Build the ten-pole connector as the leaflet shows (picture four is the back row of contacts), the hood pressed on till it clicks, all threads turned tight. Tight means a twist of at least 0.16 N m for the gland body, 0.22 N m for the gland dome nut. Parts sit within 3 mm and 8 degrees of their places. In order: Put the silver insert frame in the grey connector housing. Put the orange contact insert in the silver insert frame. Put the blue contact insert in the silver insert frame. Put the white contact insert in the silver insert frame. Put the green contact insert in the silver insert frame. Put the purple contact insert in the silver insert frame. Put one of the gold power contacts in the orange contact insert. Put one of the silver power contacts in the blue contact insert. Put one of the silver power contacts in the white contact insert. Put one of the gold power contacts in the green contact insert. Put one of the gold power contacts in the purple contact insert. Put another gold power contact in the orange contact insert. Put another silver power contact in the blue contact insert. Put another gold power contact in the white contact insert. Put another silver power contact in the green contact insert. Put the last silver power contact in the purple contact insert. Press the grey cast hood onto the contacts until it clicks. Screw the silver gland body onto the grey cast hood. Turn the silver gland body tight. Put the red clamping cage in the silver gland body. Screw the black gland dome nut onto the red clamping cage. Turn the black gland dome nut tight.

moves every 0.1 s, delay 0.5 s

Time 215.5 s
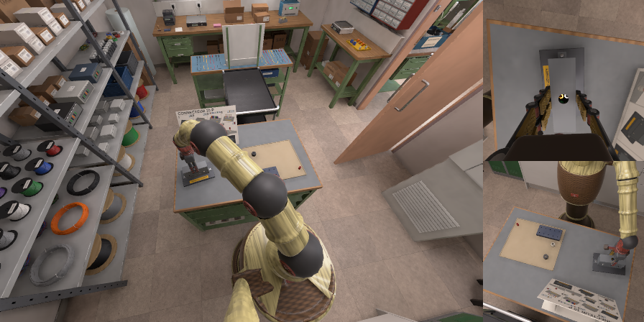C558 R423731385500600500466500594049e477593327

R502501500
R502498500
R502496500
R501495500
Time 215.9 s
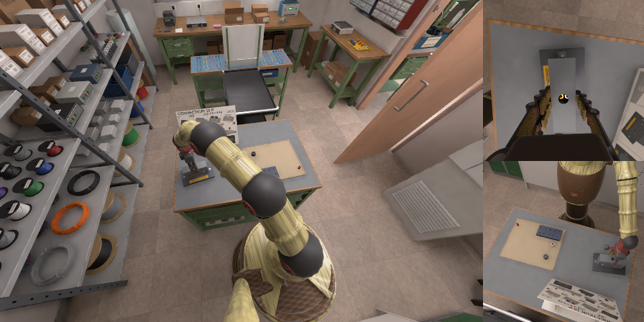C558 R422731386500600500466500594049e476594328

R501494500
hold
hold
R501495500500500500513
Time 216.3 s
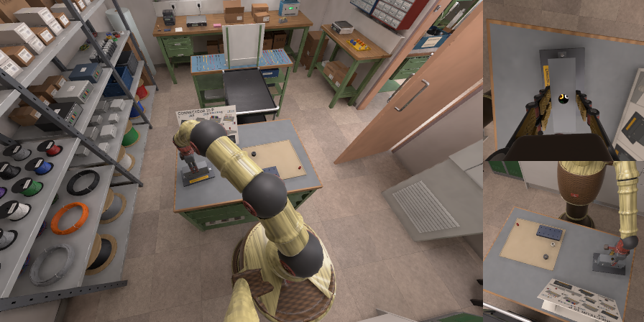C558 R424731384500600500466500594049e478592327

hold
hold
hold
hold
